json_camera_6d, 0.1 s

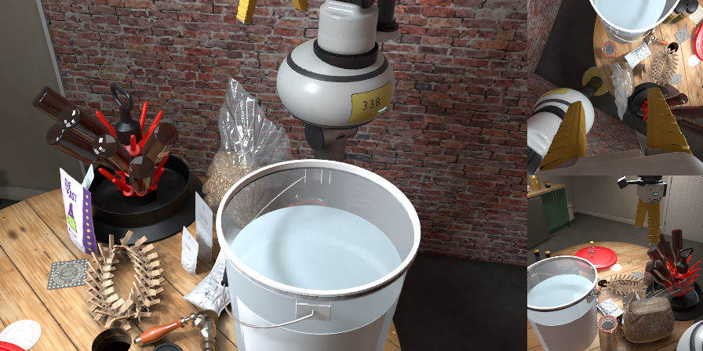R 20 -321 1046, 1 80 60, -84 33 -43, 111. Camera 969, -1 -81 -59
{"arm": {"position": [0.020, -0.321, 1.046], "rotation": [0.547, 0.496, -0.675, -0.837, 0.331, -0.435], "gripper": 0.111}}

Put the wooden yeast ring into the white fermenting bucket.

{"arm": {"position": [-0.004, -0.291, 1.049], "rotation": [0.510, 0.541, -0.669, -0.860, 0.312, -0.403], "gripper": 0.108}}
